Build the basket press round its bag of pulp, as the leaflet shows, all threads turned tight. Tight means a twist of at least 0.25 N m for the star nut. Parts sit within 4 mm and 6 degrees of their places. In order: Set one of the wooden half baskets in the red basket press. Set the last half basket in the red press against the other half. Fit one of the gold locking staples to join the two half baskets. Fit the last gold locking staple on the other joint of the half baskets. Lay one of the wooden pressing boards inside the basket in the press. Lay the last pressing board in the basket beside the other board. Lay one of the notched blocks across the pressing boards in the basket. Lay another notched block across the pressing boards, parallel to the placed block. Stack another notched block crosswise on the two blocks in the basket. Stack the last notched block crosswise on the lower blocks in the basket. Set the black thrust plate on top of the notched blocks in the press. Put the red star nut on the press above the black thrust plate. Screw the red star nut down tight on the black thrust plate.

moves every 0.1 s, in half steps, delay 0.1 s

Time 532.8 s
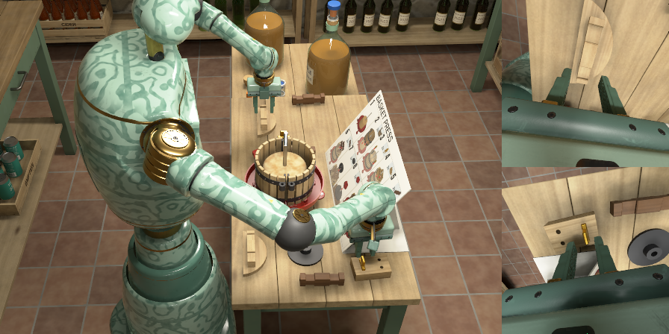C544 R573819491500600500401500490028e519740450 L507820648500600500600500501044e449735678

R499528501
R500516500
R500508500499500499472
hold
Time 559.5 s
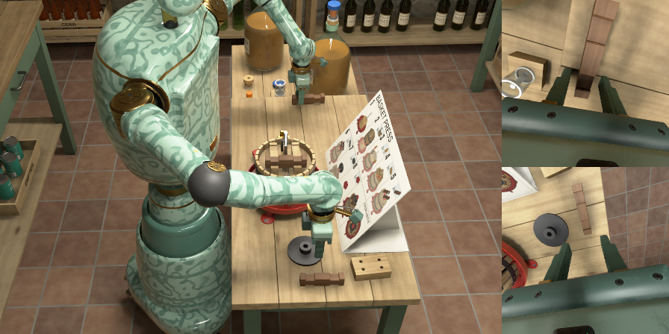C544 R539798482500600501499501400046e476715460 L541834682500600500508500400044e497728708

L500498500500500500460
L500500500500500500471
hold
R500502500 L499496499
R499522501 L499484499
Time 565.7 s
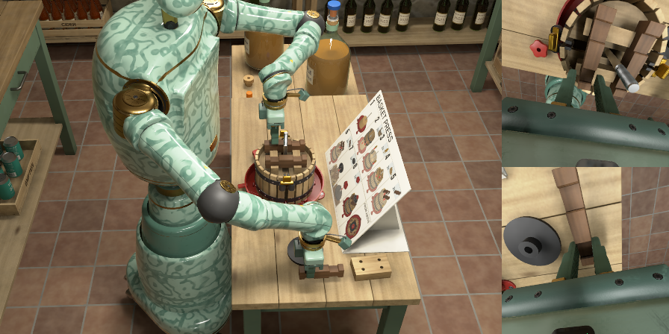C544 R535826485500600500507500400021e479730463 L514786576500600500504500400029e542732644

R479428566499452501500 L570510583500456500500
R482428568500454503500 L580524581500454500500
R482426568501454501500 L583534575500452500500
R484426567501454501500 L584542571501452499500
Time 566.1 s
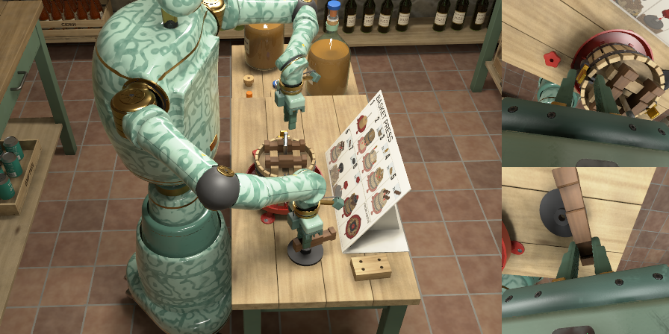C544 R531810499500600499539499408021e480719463 L528787593500600499534500406029e537732665

R482426566500454500500 L584546568501452499503
R478426564500452500500e512446517 L584548565501454499500
R469428565501446501500e509446517 L585546567501454499503
R458434565500440503500e506448520 L586544570499454499500
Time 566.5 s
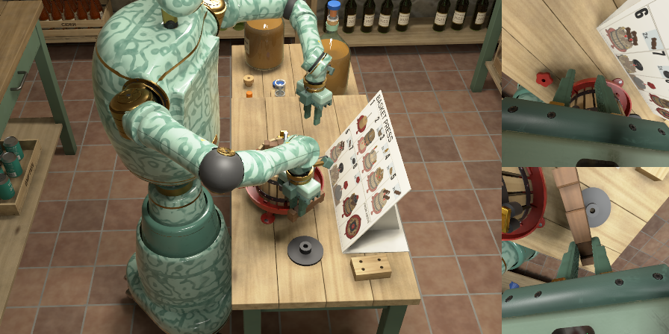C544 R527794513501600500569499428021e482708466 L546797608500600500565500424032e530735678

R452442568499438501500 L584542568499454499504
R448452575500440500500 L584542571501452499500
R453468582501444501500 L583542570501452499504
R462478590501450501500 L585542567500452497500
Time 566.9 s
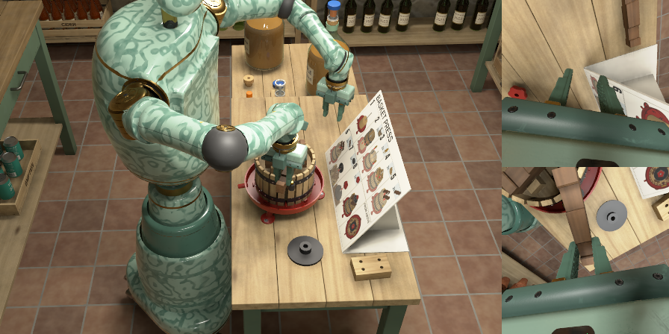C544 R517781528501600499594499465021e485698471 L565807624499600500588501452039e526737683

R472490594501460501500 L584544565500454497500
R487506595501470501500 L581542566500454497500
R501516583501480501500 L570536555500460497500
R510518559 L552528538500472500500
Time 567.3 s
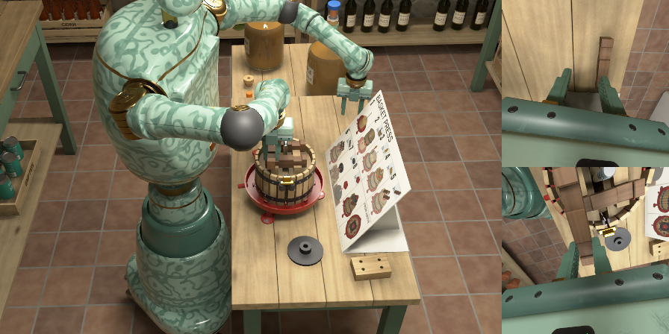C544 R511779548500600499600500496021e494696484 L583817639500600500599500486043e527740680

R509514534501498499500 L530514520500484500503
R505506513 L511504505500492497500
L503500497
hold
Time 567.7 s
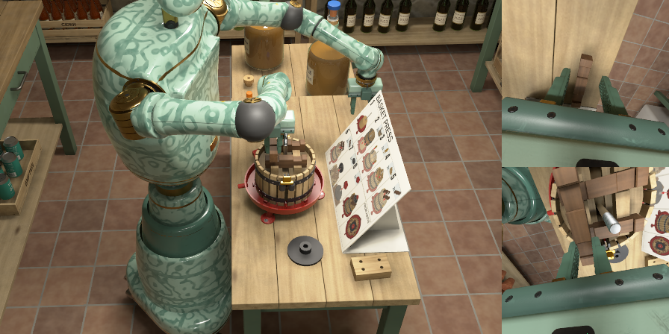C544 R513782557500600499600500501021e499699492 L591821645500600500600500501046e529743675

hold
hold
hold
hold
hold
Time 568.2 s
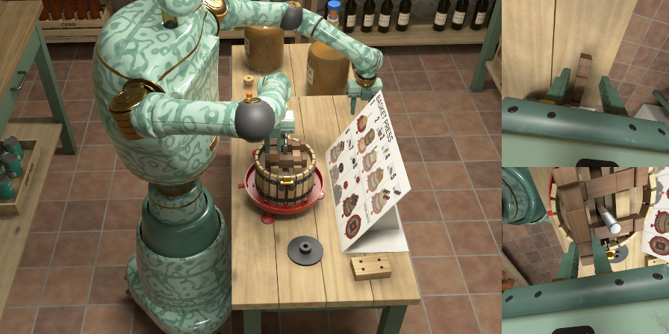C544 R513782557500600500600500500021e499699492 L591821645500600500600500501046e529743675

L499498499
hold
L500498500
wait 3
R503504503 L498514493
R506510503 L498530487
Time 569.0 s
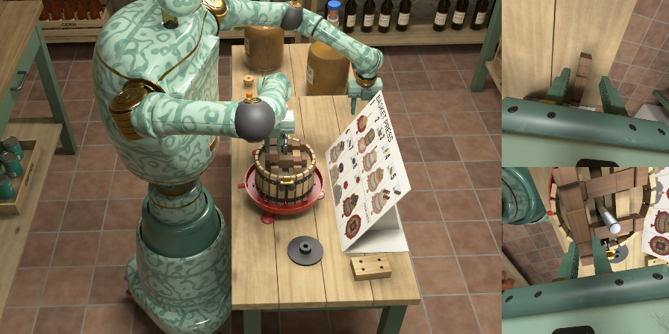C544 R513782557500600500600500500021e499699492 L591821645500600500600500501046e529743675

R504512501 L497544486
R501512501 L497550489501498501500
R499512501 L497544494
R500512500 L497534497500500500460
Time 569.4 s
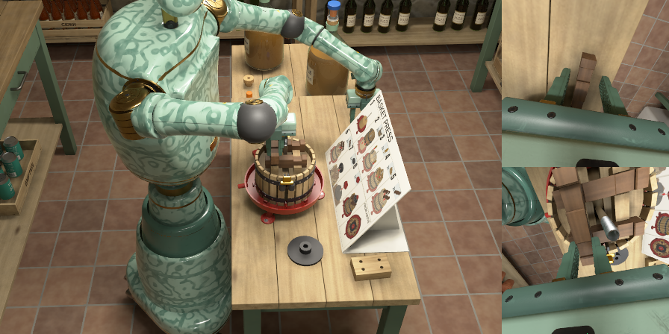C544 R514785557500600500600500500021e500701493 L591831642499600500600501502046e530747670

R500510500 L500516500500500497460
R497510500 L500504500501500499469
L499500501500500500500
hold
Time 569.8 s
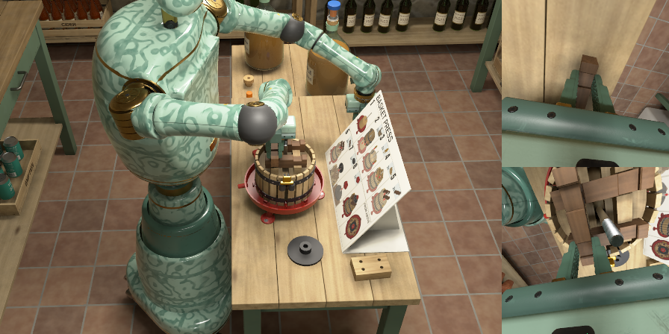C544 R514788557500600500600500500021e500703494 L591834642500600500600500502021e530750668

R500500500
hold
R500500500500500500510
R500500500500500500508
hold
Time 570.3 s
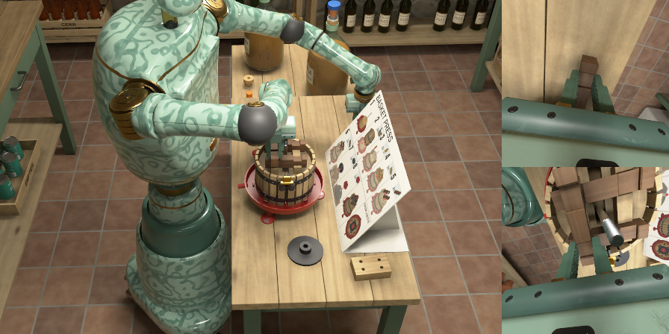C544 R514788557500600500600500501031e500703494 L591834642500600500600500502021e530750668

hold
R499496501 L499498499
R499480501 L497484500
R499462499 L493464502500502500500
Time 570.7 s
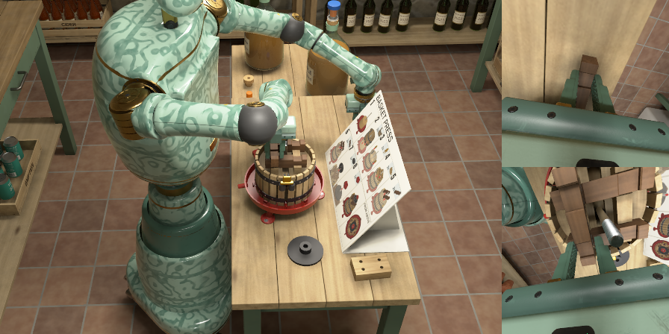C544 R514788557500600500600500501029e500703494 L590834642500600500600500502021e530749668

R502456483 L473442505500508500500
R510464463500498500500 L449430507500514500500
R519490433500496500500 L428428504499518501500
R528518411500496500500 L415430494499518501500e467450570
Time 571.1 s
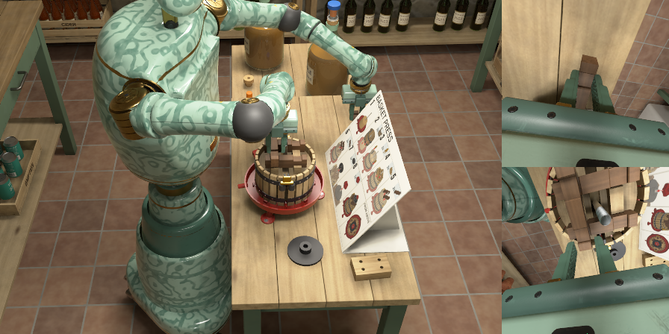C544 R515780553500600500600500501029e497697489 L585823643501600501600499496021e526744678

R531548411 L418432470500512503500e477456547
R530570424500498500505 L426436447500506503500
R531582433 L440444427500500503500
R532586437499500499514 L451448415499494501500
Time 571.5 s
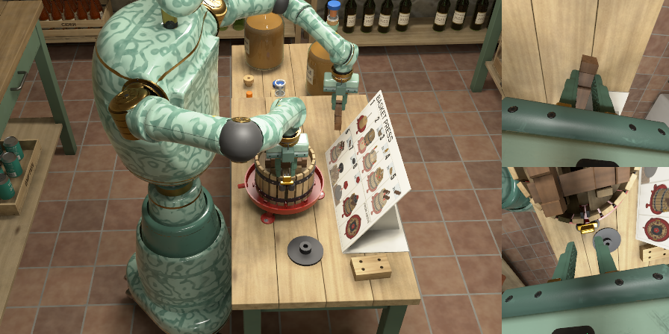C544 R522789535500600500600500503031e492703478 L568809637501600500599499487021e521735689

R534584438 L455450408499492501500
R534582438500500500511 L455450408499492501500
R532582440 L452450411500494500500
R530578445500502497504 L451450415500494500500
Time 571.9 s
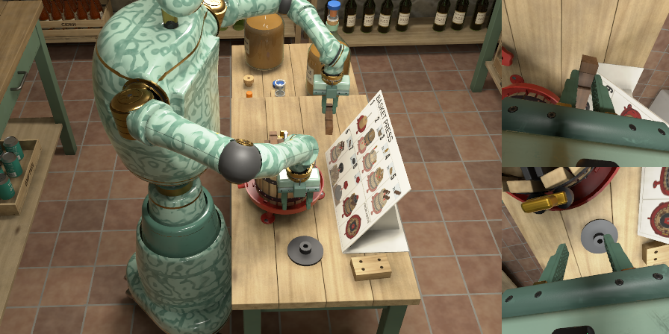C544 R529808521499600500600501503056e491714474 L558797618500600500600500492021e527733683

R521562457 L448448415499494501500
R515540473 L447448414499494501500
R510518487 L445452415500494500500
L447458414500496500500
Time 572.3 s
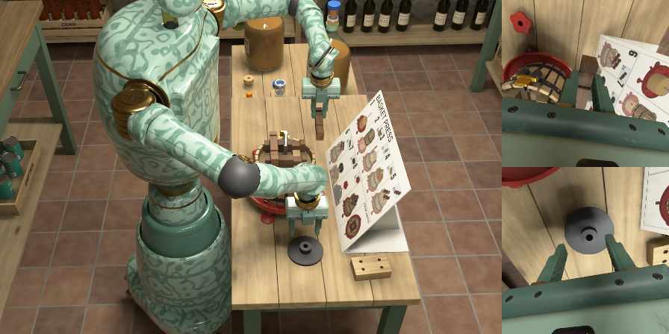C544 R534821512499600500600501503060e490724474 L547786599500600500600500497021e535728671

L442472413499496501500
L442486415499496501500
L451502432
L465512456
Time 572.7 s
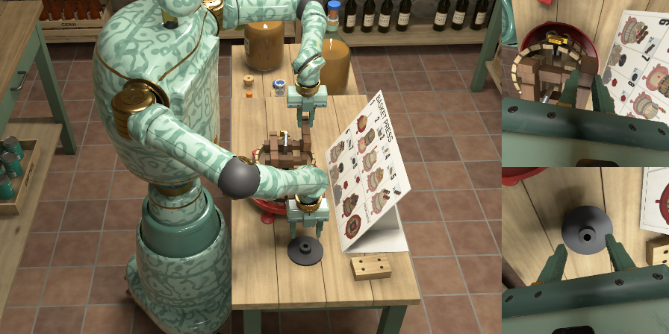C544 R534822511500600500600500503060e490724474 L535780580500600501600500500021e542723652

L481510479497498500500
L494502495
hold
hold
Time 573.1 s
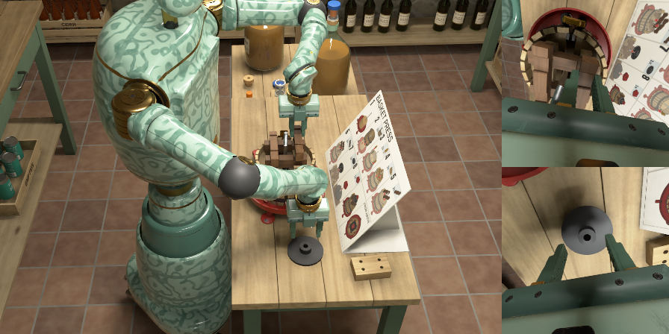C544 R534822511500600500600500503060e490724474 L530782574500600500600500501021e543724646

R498514496 L496506499
R501530493 L493512499
R503544491 L494514500
R501548493 L499512501
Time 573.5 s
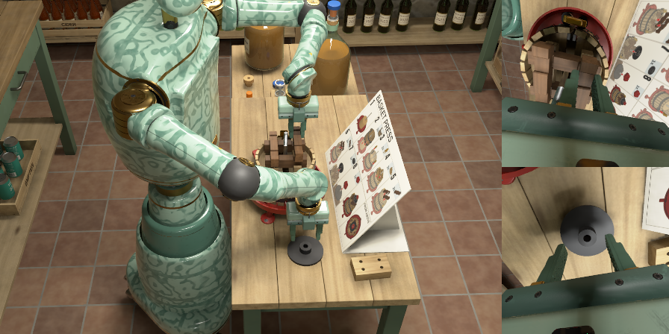C544 R535825510500600500600500503060e490726474 L529783574500600500600500501021e543725645

R498540496 L499512501
R499528499 L499512501
R500516500 L500510500
R500508500 L500508500
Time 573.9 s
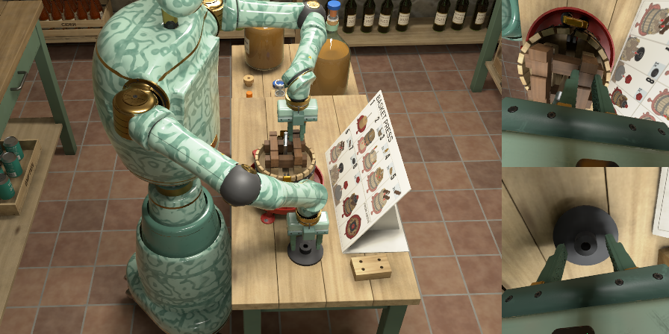C544 R535834509500600500600500503060e491733476 L529786574500600500600500501021e542727645

hold
R499500501
R499500501
R499500501500500500460
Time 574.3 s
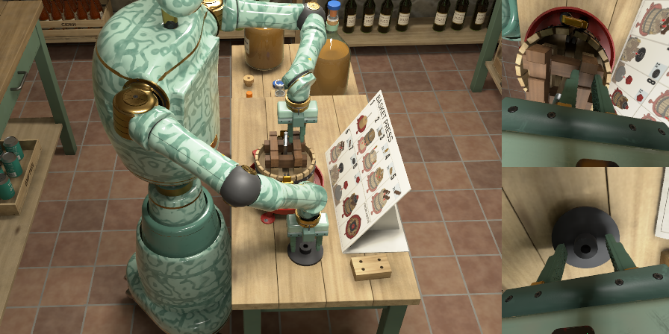C544 R535835509500600500600500503060e491734477 L529788574500600500600500501021e542728645

R500500500500500500460
R500498500500500500460
R500498500500500500490
R500498500500500500490
R500498500500500500490
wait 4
L499502501500500500510
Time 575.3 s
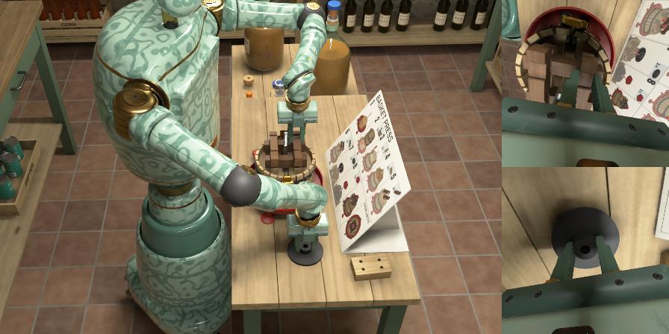C544 R535835509500600500600500503033e491734477 L529788574500600500600500501021e542728645

L499502501500502500508
hold
L499498499500500500500
R499488501 L499488499
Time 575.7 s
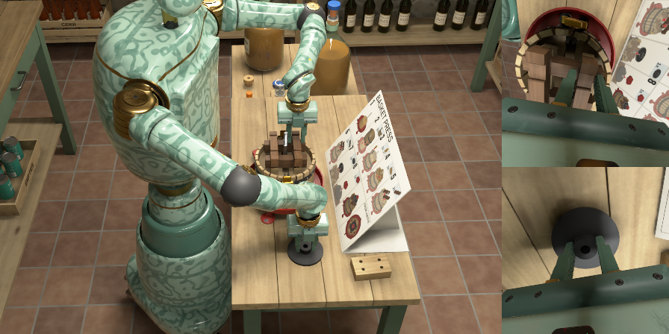C544 R535835509500600500600500503033e491734477 L529788574500600500600500500029e542728645

R497466500 L500470497
R496436504 L496458507500498500500
R489408512 L489456526500496500500
R481398520 L479474552500492500500
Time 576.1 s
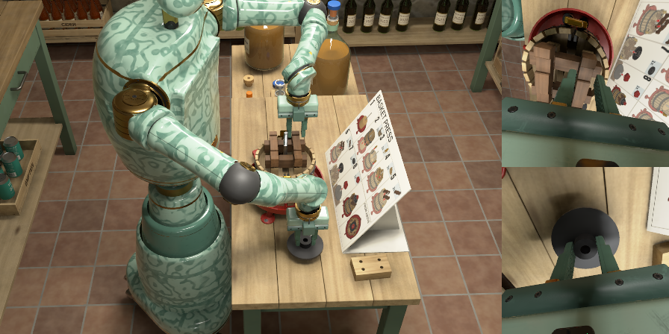C544 R534826510500600500600500503033e490729475 L529781575500600500600500501029e543724646

R475398526e493426487 L470502579500488500500
R475398529 L466534589500486500500
R477396533499498501500 L463562583500486500500e472550573
R478398535 L462582566501488501506
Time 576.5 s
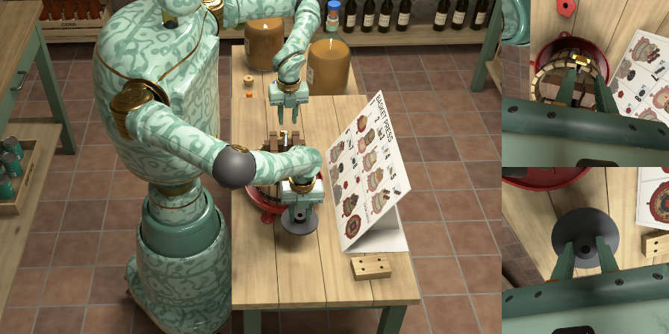C544 R529805516500600500600500503033e488713471 L523784591500600499599500510029e540723660

R480400539 L465592552501490501500
R482404546 L465596543500492500517
R483408556500502500500 L462596538501492499500
R486416567 L459592538501492499511
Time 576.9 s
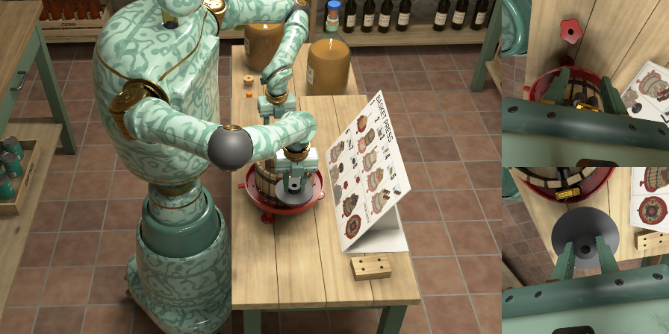C544 R525784525500600500600500503033e487700472 L515805602500600500598500518048e533737671

R488424577 L455584542500494500500
R490432587 L456568541500496500505
R491442591500502500500 L464544532499496499500
R494456594 L477522519
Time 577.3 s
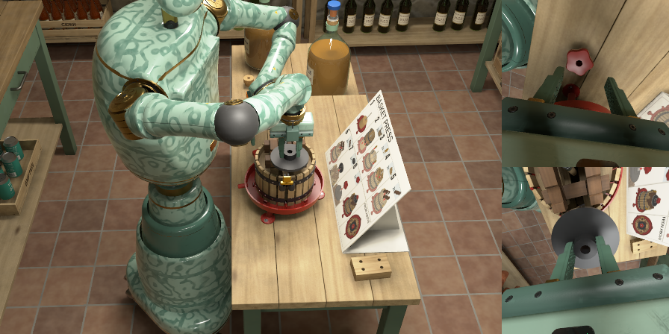C544 R523769542500600499600500503033e490691481 L505822610500600500598500522064e525748677

R494474599503502500500 L487508507
R495492586501502499500
R496508562
R498512537 L500498500
